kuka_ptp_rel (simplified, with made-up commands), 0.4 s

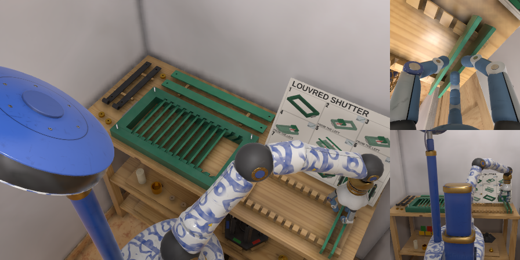R joints 20 35 -29 80 17 69 38, 468 -328 79, 0 0 -100, 3 -100 0, 24, tips 0 -20 147, 18 10 146, -17 10 147. Torso joints 459. Base. Camera -253 -302 1220, 50 37 -78, 57 -82 -3

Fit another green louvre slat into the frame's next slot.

PTP_REL {A1 0.17, A2 0.47, A3 0.16, A4 0.49, A5 0.22, A6 -0.91, A7 -0.25}
GRIP(23.6)
